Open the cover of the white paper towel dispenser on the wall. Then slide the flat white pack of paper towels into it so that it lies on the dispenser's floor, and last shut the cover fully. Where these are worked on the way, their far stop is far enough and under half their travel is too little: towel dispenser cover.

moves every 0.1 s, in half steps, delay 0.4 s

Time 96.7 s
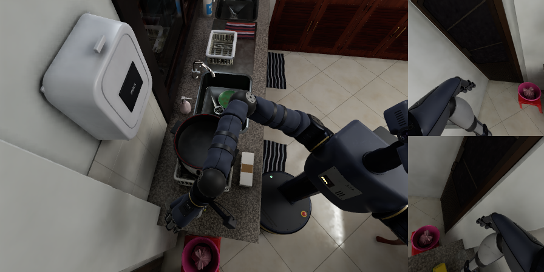C565 R479678261500600500418500442096t515488623i521606624m504606625r487607622l472604602e526647349 L567630185500600500582500558096t515512623i521394624m504394625r487393622l472396602e650631195

hold
R500494500 L500494500
R500482500e500482500 L500480500e500482500
R500464500e500464500 L500464502e502464500
R502450502e500454500 L502452502e500454502
R502448502e502456498 L502448502e496454504
R502452500e502456498 L502452502e496456502
R500458500e500458500 L500458500e500460500
R500460500e500460500 L500462498e502460498
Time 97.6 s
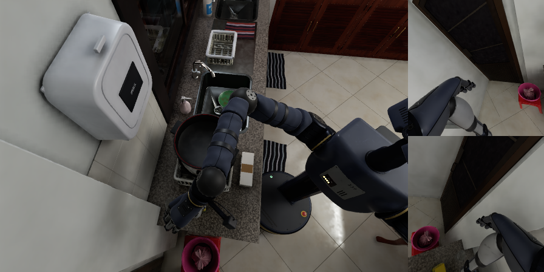C565 R479671261500600500418500442096t515488623i521606624m504606625r487607622l472604602e526641349 L567623185500600500582500558096t515512623i521394624m504394625r487393622l472396602e650625195

R500468500e498462502 L500468498e504462496
R500484500e498474502 L500484500e506476494
L500496500
hold
hold
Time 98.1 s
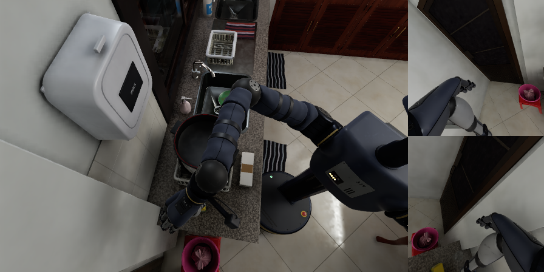C565 R479659261500600500418500442096t515488623i521606624m504606625r487607622l472604602e526630349 L567612185500600500582500558096t515512623i521394624m504394625r487393622l472396602e650613196

hold
Rt510502501i500497501m500496500r500496500l500498501
Rt521513501m500483501r500488502l500486506
Rt521523501i501484504m500482501r499482503l497484507
Rt516540500i501484503m500483500r499482502l498485505
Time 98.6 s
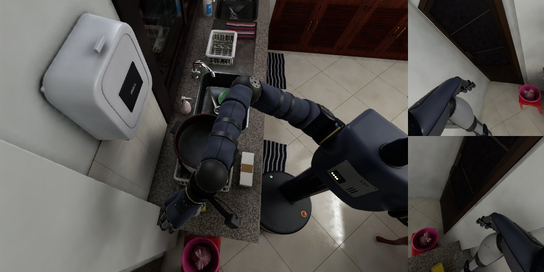C565 R479659261500600500418500442096t515488623i521606624m504606625r487607622l472604602e526628349 L567612185500600500582500558096t515512623i521394624m504394625r487393622l472396602e650612195

Rt508542495m500485499r500482500l500490502
Rt504543487i500493500m500486499r501486499l501494501
Rt501541481i499492500m500489500r501490498l501494500
Rt498535475i499492500m500494500r500494498l501495500
Rt495527474i500493499l501495500
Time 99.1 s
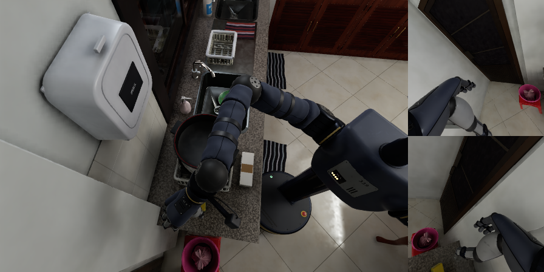C565 R479659261500600500418500442041t541528624i522588628m504582626r487583624l470584610e526628349 L567611185500600500582500558096t515512623i521394624m504394625r487393622l472396602e650612195

Rt496516481i500495499l501495499
Rt497507490i500496499l501496499
Ri500495498
R500498502t502501497
R497486518494496502500t510502493
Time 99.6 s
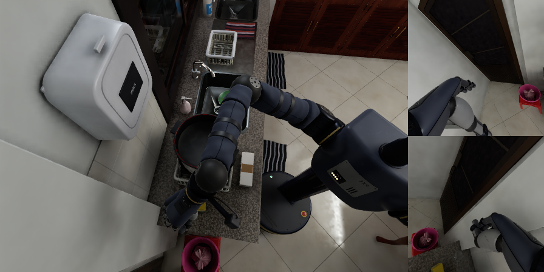C565 R479659261500600500418500442000t538581590i521576627m504571625r487572622l472576610e526628349 L567611185500600500582500558096t515512623i521394624m504394625r487393622l472396602e650612195

R494472540486492507500t511503492
R491454572478488513500t510504490
R490440596473486517500t506504491
R490432608469488523500t504504492e521538623
R492430610469492527500t503503494e529544617
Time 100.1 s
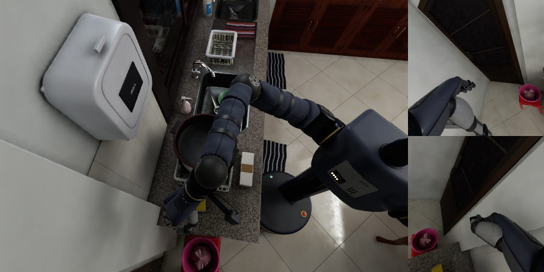C565 R479656264498600496420496440000t547585581i521571625m504571625r487572622l473574609e526630355 L567612184500600500582500558096t515512623i521394624m504394625r487393622l472396602e650612195

R496430606473498529500t501502496e532550605
R498432602475504531500e534554591
R502430598477510535500t500500499e535550577
R504428598481514535500t500500499
R506424598485520535500
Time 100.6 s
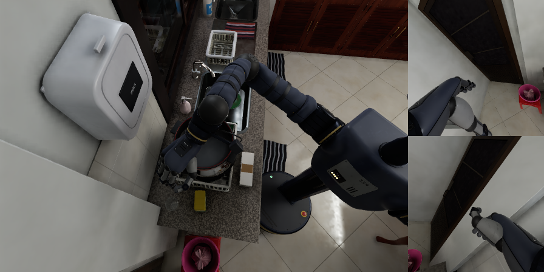C565 R475638291477592469430462439000t555591569i521571625m504571625r487572622l472574609e532640386 L567611185500600500582500558096t515512623i521394624m504394625r487393622l472396602e650612195

R506422596487526533500t499500499
R507418590489532530500t501500500
R505414582491536528500t501500500
R505408576491540526500
R503404570493542522500
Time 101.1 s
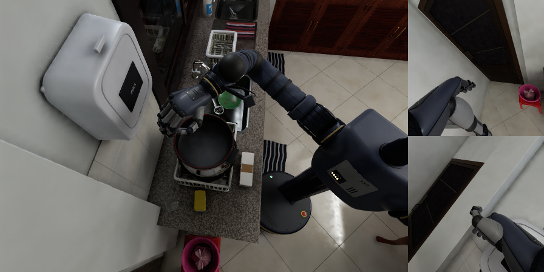C565 R475618317444573461440432458000t554591568i521571625m504571625r487572622l472574609e540652402 L567611185500600500582500558096t515512623i521394624m504394625r487393622l472396602e650612195

R498398562495546516500
R492398554494550510500e484436457
R475410535496552502500
R460432512498550496500
R462460493500536494500
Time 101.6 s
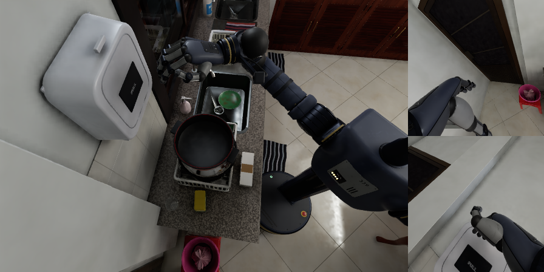C565 R475592339419556482446417485000t555591568i521571625m504571625r487572622l472574609e541648401 L567611185500600500582500558096t515512623i521394624m504394625r487393622l472396602e650612195

R469486485500520496500
R482500491
R494502500500504500500
hold
hold
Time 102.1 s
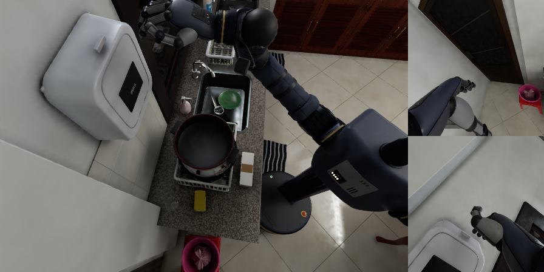C565 R468577344418557510443418507000t555591568i521571625m504571625r487572622l472574609e538632387 L567612184500600500582500558096t515512623i521394624m504394625r487393622l472396602e650612195

R476502501
R446504502502502500500
R422506505500504500500
R412508509500504500500e489494476
R408508514500504500500e489492472
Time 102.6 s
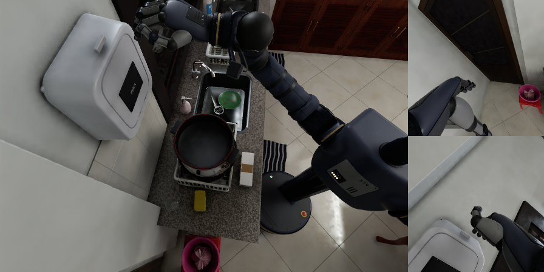C565 R465577344419557511444418508000t555591568i521571625m504571625r487572622l472574609e537631386 L567611185500600500582500558096t515512623i521394624m504394625r487393622l472396602e650612195

R414506513500504502500e487492468
R424508513
R436512510500502502500
R456520508
R476528503
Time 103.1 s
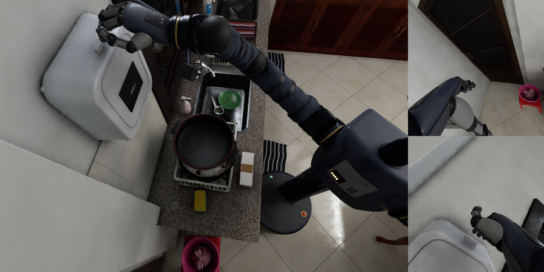C565 R442579347420558514443418510000t555591568i521571625m504571625r487572622l472574609e534630378 L567611185500600500582500558096t515512623i521394624m504394625r487393622l472396602e650612195

R496528502
R514522499
R540510496500498500500
R562502492
R580500487500498500500
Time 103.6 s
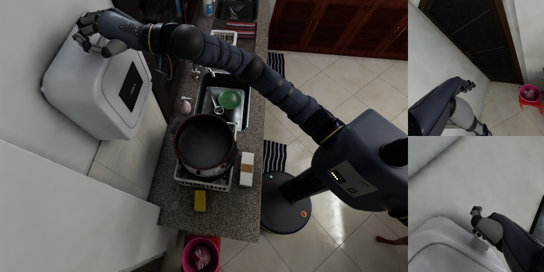C565 R432585349419557515444418511000t555591568i521571625m504571625r487572622l472574609e531632377 L567612185500600500582500558096t515512623i521394624m504394625r487393622l472396602e650612195

R591504482500498500500i499498500r501499499e517510537
R595508482500496498500i499497500r501498499
R591514484500496498500i499497500r501498499
R588522487500496498500r500498499
R585528485500496498500i500499500r500498500
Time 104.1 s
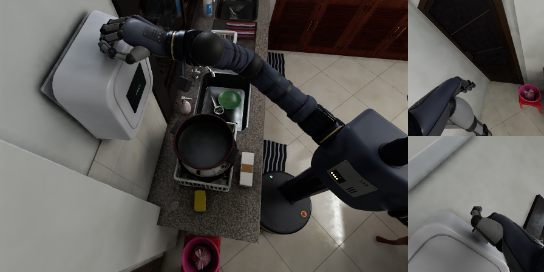C565 R449587346419556514444417510000t555591568i521572625m504572626r487572622l472574609e534636385 L567611185500600500582500558096t515512623i521394624m504394625r487393622l472396602e650612195

R583536485500496498500i501501500r499499501
R581542485i502503500m500499499r499501501
R578546487500496498500m500497499r499502501e513516524
R574550487i500501500m500496499
R570556487500496498500i499499500m500497500
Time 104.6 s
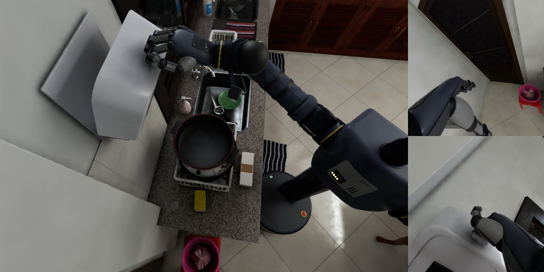C565 R473593342418556511444417507000t555591568i521570626m504573626r488570621l472574609e537641393 L567611185500600500582500558096t515512623i521394624m504394625r487393622l472396602e650612195

R562550490500494496500r501500499
R534500503500486492500m500499501
R503442516500478490500m500501501
R473416525500476490500
R453416528502476492500m500502500
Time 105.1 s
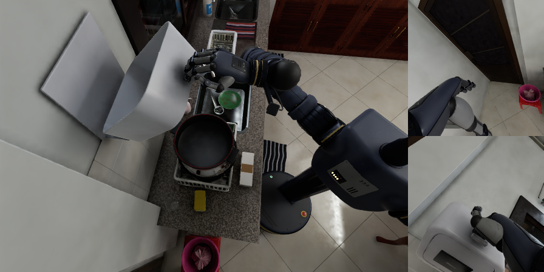C565 R492606338418556508444417505000t555591568i521571626m504570625r487572622l472574609e540647399 L567611185500600500582500558096t515512623i521394624m504394625r487393622l472396602e650612195

R437430530502476492500
R431448529500476494500
R433494525500478494500
R445540516500482496500
R474572507500486498500
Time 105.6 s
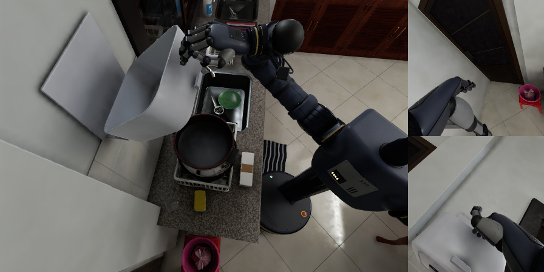C565 R485589344423564491437423492000t555591568i521571625m504571626r488572621l472574609e540642397 L567611185500600500582500558096t515512623i521394624m504394625r487393622l472396602e650612195

R508582498500490500500
R538578491500488500500
R555570486500486500500
R565562485500484500500
R567560485500480498500
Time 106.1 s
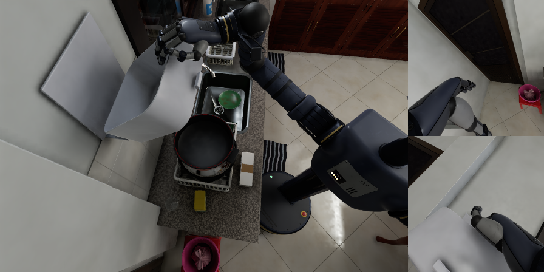C565 R476599346428567480436425482000t555591568i521571626m504571626r488572621l472574609e541652402 L567611185500600500582500558096t515512623i521394624m504394625r487393622l472396602e650612195

R566564487500480498500
R562566490500480498500
R556570490500480498500
R552572490500480498500e539570521
R546570492500482500500 L502500500
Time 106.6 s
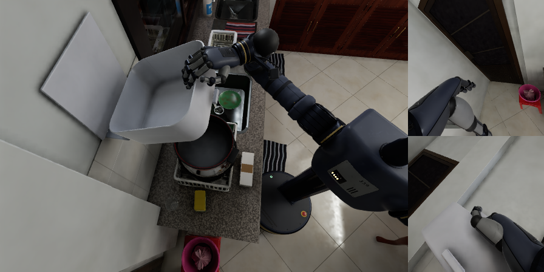C565 R492617342432566469440425472000t555591568i521571626m504571626r488572621l472574609e549668411 L567611185500600500582500558096t515512623i521394624m504394625r487393622l472396602e650612195

R538560495500482500500
R528546497502484498500
R522524503500488498500
R517480515
R509442528500498500500
